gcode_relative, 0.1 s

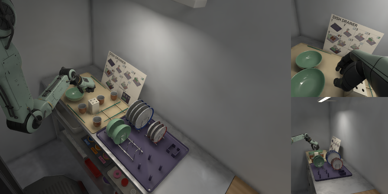R 475 297 933, 3 28 -96, 100 -6 1, 23, tips 19 35 148, 31 77 150, 8 77 149, -13 49 79. Base. Camera 60 -622 1729, 59 51 -63, 74 -65 16

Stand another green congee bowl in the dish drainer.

G91 G1 X-15.7 Y18.0 Z-7.7 A-2.7 B-2.0 C3.2 S23.1
